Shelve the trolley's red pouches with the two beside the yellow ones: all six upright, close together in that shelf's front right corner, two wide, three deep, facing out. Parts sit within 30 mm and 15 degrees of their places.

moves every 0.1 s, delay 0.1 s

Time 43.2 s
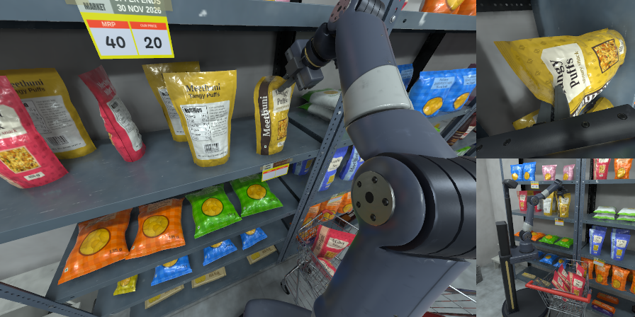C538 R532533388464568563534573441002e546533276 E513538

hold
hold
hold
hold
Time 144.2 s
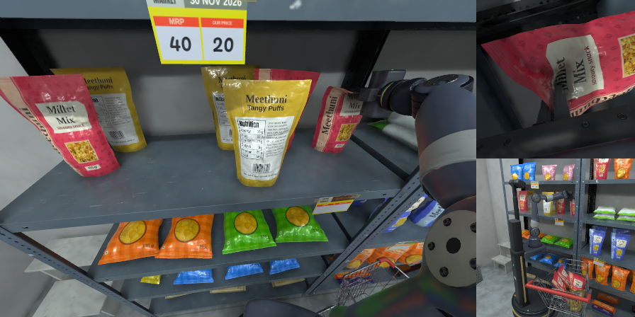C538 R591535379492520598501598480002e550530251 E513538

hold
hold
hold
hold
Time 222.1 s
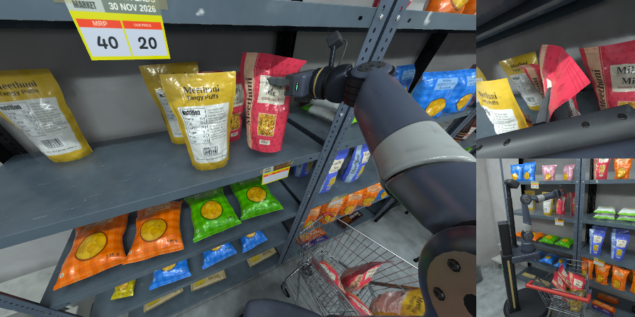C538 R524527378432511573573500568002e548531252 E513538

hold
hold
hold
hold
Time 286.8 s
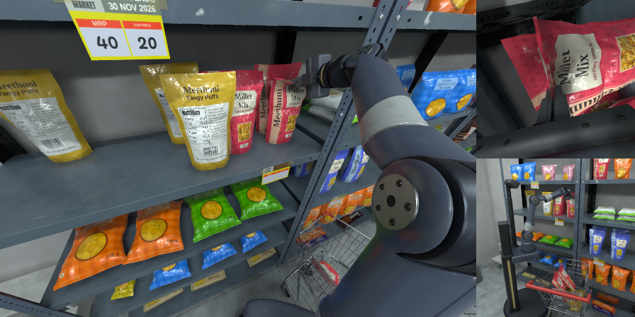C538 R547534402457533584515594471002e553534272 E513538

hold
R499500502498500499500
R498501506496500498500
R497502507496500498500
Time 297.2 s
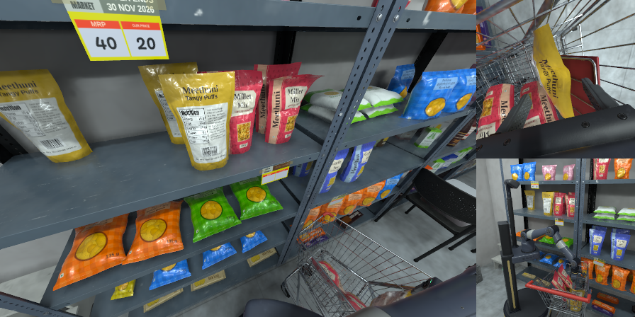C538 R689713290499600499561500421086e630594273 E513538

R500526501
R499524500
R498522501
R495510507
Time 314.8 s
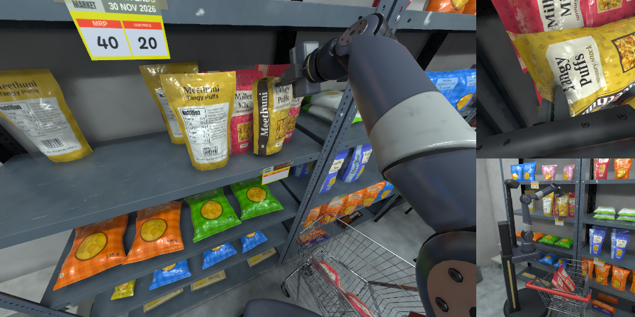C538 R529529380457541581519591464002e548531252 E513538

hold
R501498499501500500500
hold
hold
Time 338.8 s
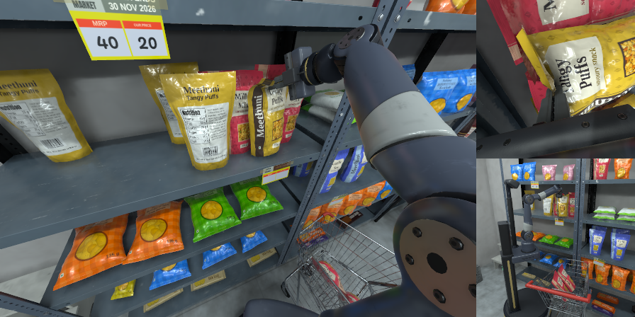C538 R525532383445540573524591467002e549531259 E513538

R501504499
R501504499
R501503499
R501503499
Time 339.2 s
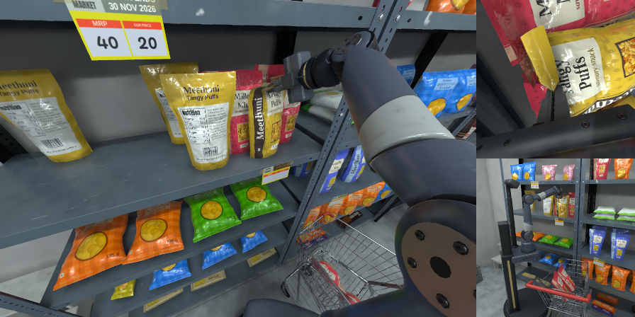C538 R525534383445540573524592468002e548531258 E513538

R501503499
hold
R500500499
hold
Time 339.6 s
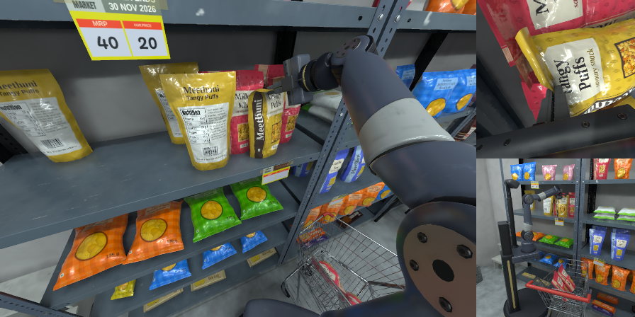C538 R525535383445540573524592468002e548531258 E513538

hold
hold
hold
hold
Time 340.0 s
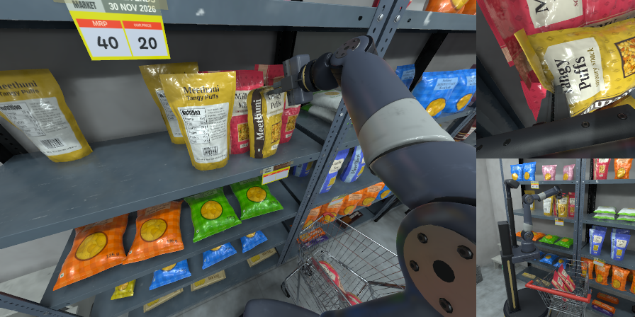C538 R525535383445540573524592468002e548531258 E513538

hold
hold
hold
hold
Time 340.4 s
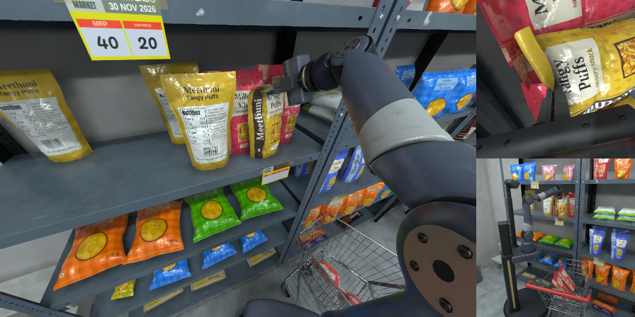C538 R525535383445540573524592468002e548531258 E513538

hold
hold
hold
hold
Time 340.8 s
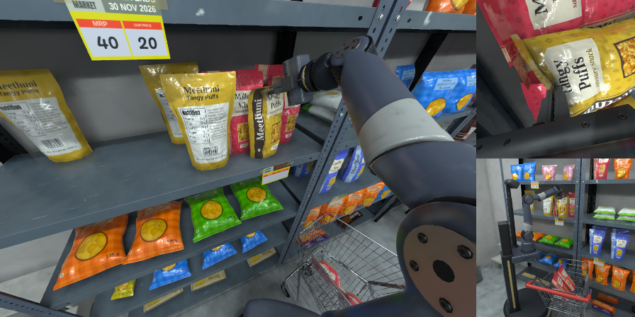C538 R525535383445540573524592468002e548531258 E513538

hold
hold
hold
hold
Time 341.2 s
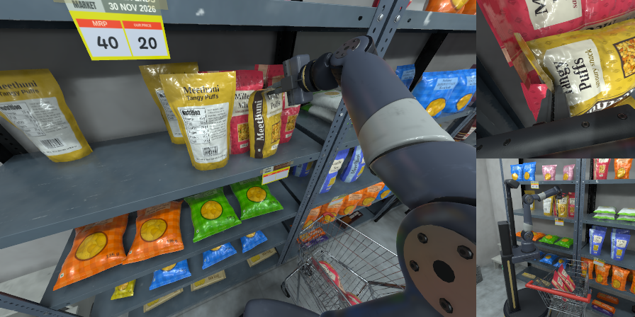C538 R525535383445540573524592468002e548531258 E513538

hold
R502500500499500499500
R503501500497500498500
R503501500496500498500
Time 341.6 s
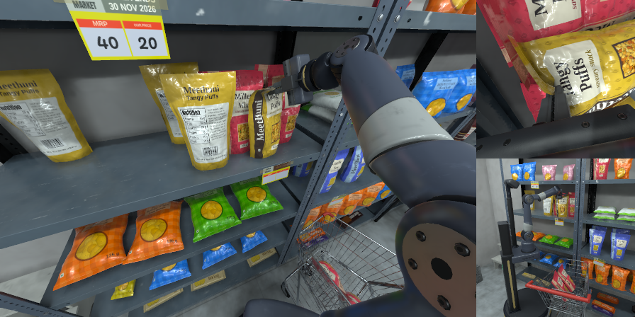C538 R525536383446542573525591466002e548531258 E513538

R502501499496500497500
R502501499497500497500
R502501500497500498500
R501498500
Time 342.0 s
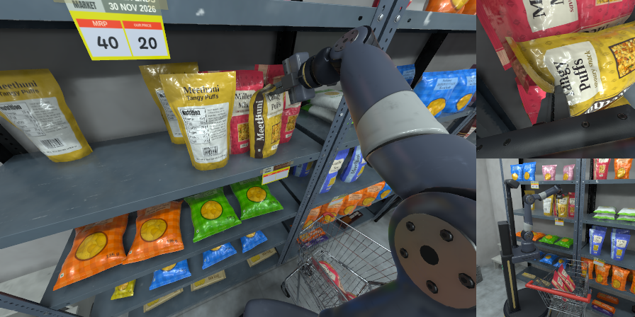C538 R526536383448548570529588462002e549531260 E513538

R499496501500500500540
R499494501501500501540
R499494501501500501540
R500494501501500501540
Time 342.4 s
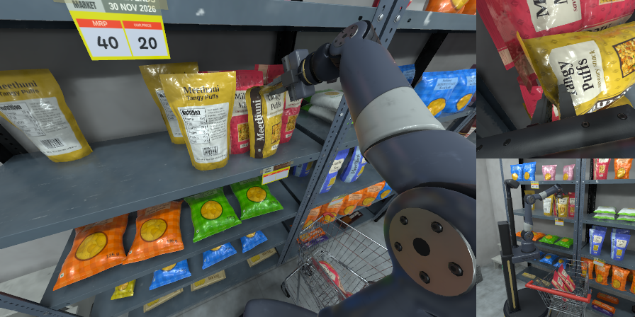C538 R525534384448548570529588462023e549532262 E513538

R500494501501500501540
R500494501502500501538
R499494500
R499494500501500501500
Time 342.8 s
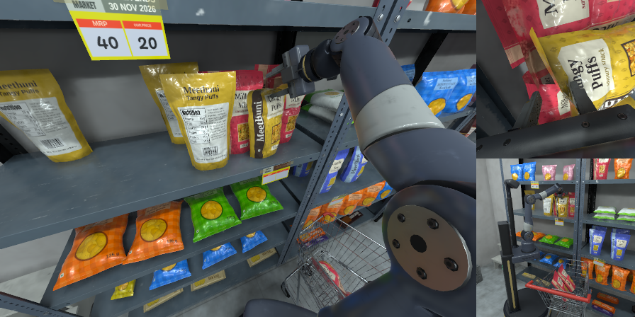C538 R525532385447546571528589463054e549532263 E513538

R500494501501500501500
R500494501501500501500
R500494500502500501500
hold
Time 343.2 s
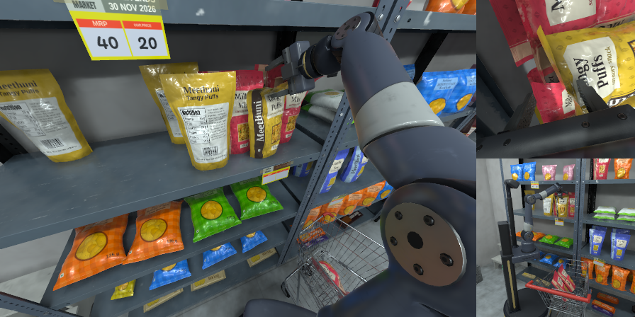C538 R524529385446544572526590465070e549532263 E513538

hold
R503503496
R505507493
R507509491
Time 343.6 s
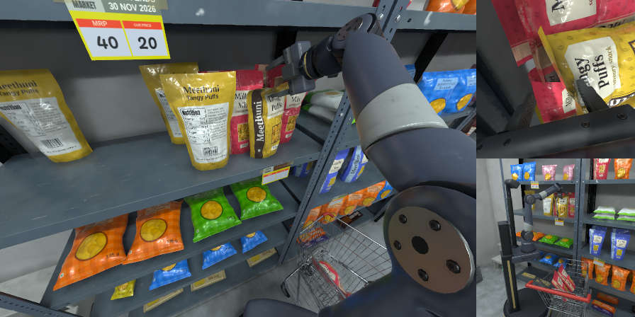C538 R525530384446543572526590466070e549532262 E513538

R507509490
R508508488
R509508487
R512508484
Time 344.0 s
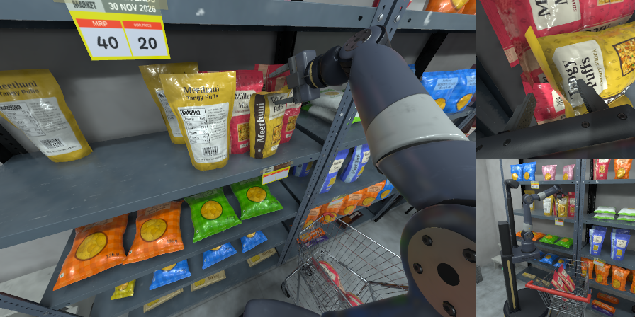C538 R528534380446543572526590466070e549531257 E513538

R514508481
R516506477
R517504475
R517502475
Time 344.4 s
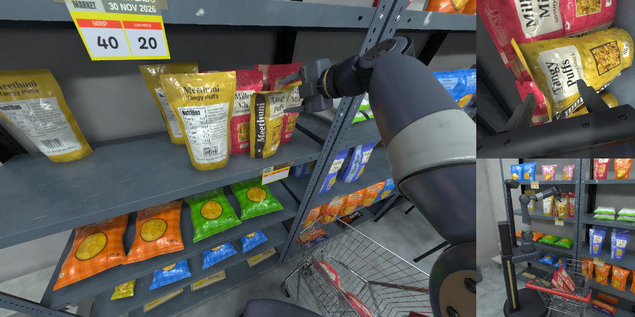C538 R536538370446543573526590466070e547531247 E513538

R516501478
R510500486
hold
hold
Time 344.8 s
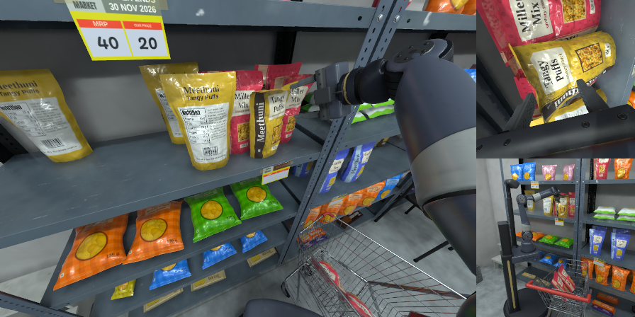C538 R540538364446543573526590466070e545531243 E513538

hold
hold
hold
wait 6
R511500485500500500518
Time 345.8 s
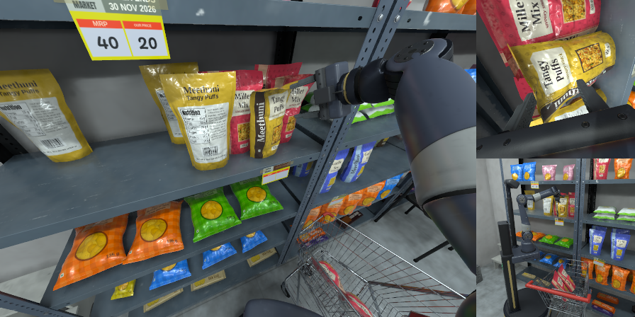C538 R540538364446543572526590466070e545531243 E513538

R522503472499500500500
R531516467495499500500
R536533471491498500500
R538546479488498501500
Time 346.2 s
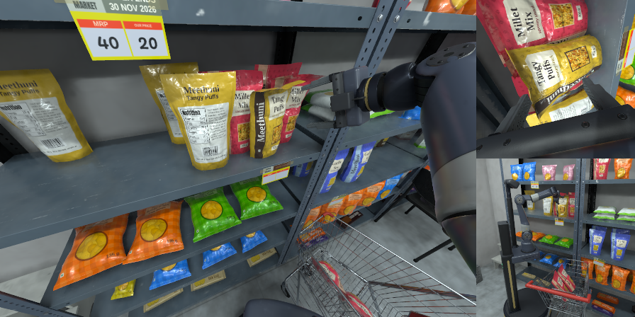C538 R548541355446545571526589463088e543531240 E513538

R536553486486498501500
R535557490485497501500
R533557492485497501500
R533557493485497501500
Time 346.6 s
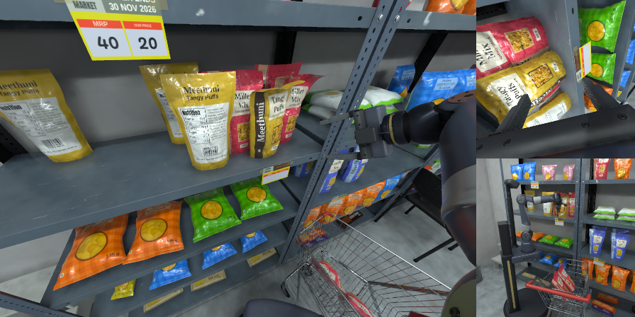C538 R564563348443557559527581448088e546531247 E513538

R532557493486497501500
R531557493486497501500
R530556493486497501500
R531557493486497501500
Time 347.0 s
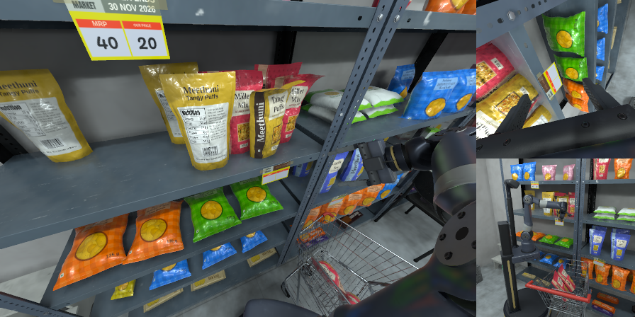C538 R578587346440567544528569433088e557532259 E513538

R531556493486497501500
R529556492487497501500
R529557492487497501500
R529556491487497501500
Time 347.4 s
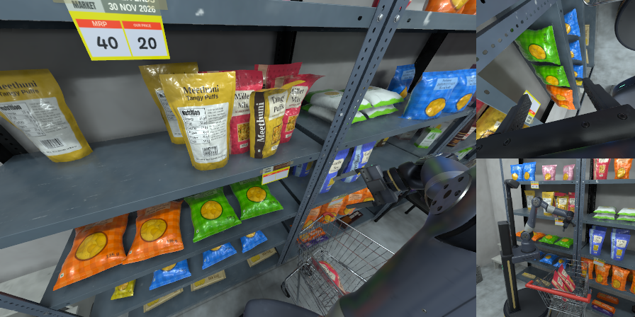C538 R592613343437573526531554422088e572538273 E513538

R529556491487497501500
R528555490488497500500
R527555490488497500500
R527556490488497501500
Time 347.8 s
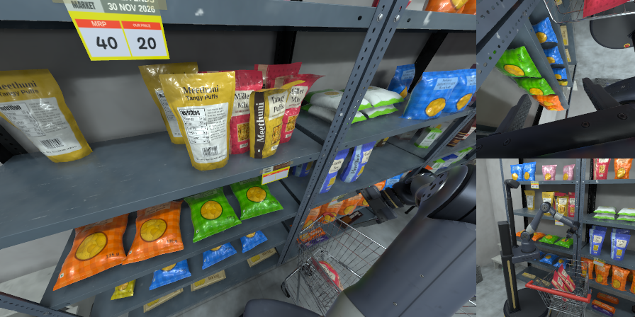C538 R606641339435575506535537414088e592554289 E513538

R527556489488497501500
R526557488489497500500
R525556488489497499500
R525556488489497499500
